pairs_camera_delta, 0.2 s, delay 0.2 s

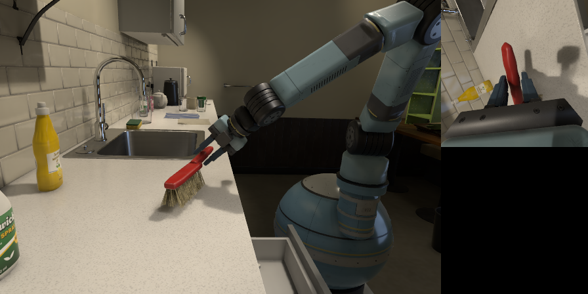R -47 24 819, -70 58 43, 65 76 4, 30. Camera 314, 3 -97 -25

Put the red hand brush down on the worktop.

position x=-96 y=+6 z=-38 rotation rx=-0.2 ry=-9.5 rz=-2.1 grip=-30
